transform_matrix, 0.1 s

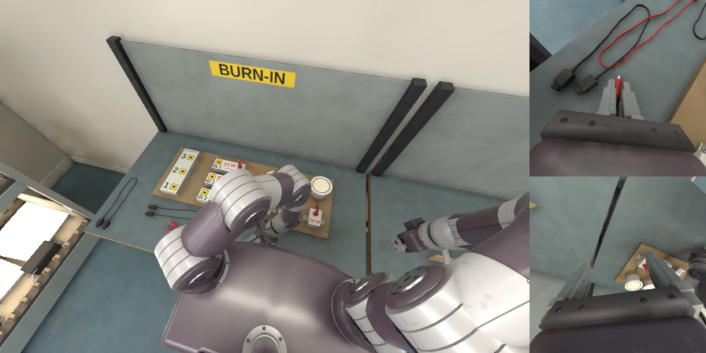R 283 -326 263, 17 12 -98, -58 82 1, 94. L 221 132 18, -38 60 -71, 84 54 0, 13. Base. Camera 8 16 894, 52 14 -84, 25 -97 0
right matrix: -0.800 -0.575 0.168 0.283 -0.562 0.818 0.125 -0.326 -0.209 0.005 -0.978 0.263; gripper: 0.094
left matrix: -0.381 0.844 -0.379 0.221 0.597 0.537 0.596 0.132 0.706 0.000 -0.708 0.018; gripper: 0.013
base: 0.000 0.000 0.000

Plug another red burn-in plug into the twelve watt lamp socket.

right matrix: -0.800 -0.576 0.167 0.283 -0.562 0.818 0.124 -0.325 -0.208 0.005 -0.978 0.263
left matrix: -0.382 0.843 -0.378 0.221 0.600 0.537 0.593 0.132 0.703 0.000 -0.711 0.017; gripper: 0.000
